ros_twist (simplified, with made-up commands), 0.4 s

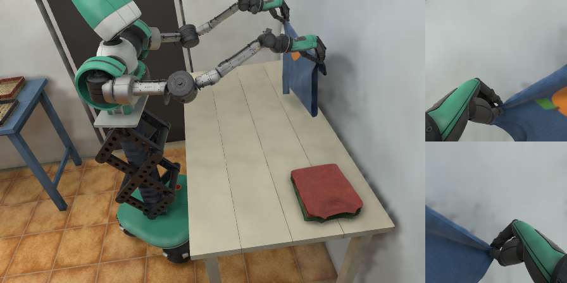R 809 -84 1209, 57 7 -82, 81 12 57, 0, tips 14 37 125, 20 51 126, 5 51 126, -12 47 122, -28 49 109. L 748 342 1208, 56 8 -82, -81 -12 -57, 0, tips 14 -37 125, 22 -52 126, 2 -51 127, -12 -47 122, -28 -49 109. Base. Camera 530 -1162 1751, -11 76 -65, 99 5 -11

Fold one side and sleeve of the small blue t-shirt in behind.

right_twist: {linear: {x: 0.009, y: 0.002, z: -0.005}, angular: {x: 0.01, y: -0.01, z: 0.01}}
right_gripper: {position: 0.000}
right_thumb: {thumb_x: 0.000, thumb_y: 0.000, thumb_z: 0.000}
right_index: {index_x: 0.000, index_y: 0.000, index_z: 0.000}
right_middle: {middle_x: 0.000, middle_y: 0.000, middle_z: 0.000}
right_ring: {ring_x: 0.000, ring_y: 0.000, ring_z: 0.000}
right_little: {little_x: 0.000, little_y: 0.000, little_z: 0.000}
left_twist: {linear: {x: 0.010, y: 0.001, z: -0.005}, angular: {x: 0.00, y: 0.00, z: 0.00}}
left_gripper: {position: 0.000}
left_thumb: {thumb_x: 0.000, thumb_y: 0.000, thumb_z: 0.000}
left_index: {index_x: 0.000, index_y: 0.000, index_z: 0.000}
left_middle: {middle_x: 0.000, middle_y: 0.000, middle_z: 0.000}
left_ring: {ring_x: 0.000, ring_y: 0.000, ring_z: 0.000}
left_little: {little_x: 0.000, little_y: 0.000, little_z: 0.000}
cmd_vel: {linear: {x: 0.000, y: 0.000}, angular: {z: 0.000}}
